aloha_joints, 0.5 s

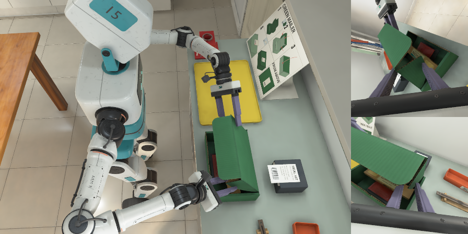R joints 68 104 -79 125 -88 25 -4, 466 -372 147, 73 32 -60, 40 -91 0, 33. L joints 68 19 -62 93 -95 58 -78, 498 -132 186, 12 -80 -58, -56 43 -71, 75. Torso joints 376. Base. Camera 288 -706 1179, -1 53 -85, 100 -4 -4
[1.192, 0.329, -1.079, 1.624, -1.664, 1.016, -1.367, 0.59, 1.187, 1.820, -1.386, 2.190, -1.539, 0.440, -0.077, 0.26, 0.376, 0.000, 0.000, 0.000]

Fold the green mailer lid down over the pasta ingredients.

[1.183, 0.331, -1.092, 1.639, -1.676, 1.009, -1.393, 0.58, 1.211, 1.830, -1.444, 2.136, -1.240, 0.425, -0.452, 0.25, 0.376, 0.000, 0.000, 0.000]
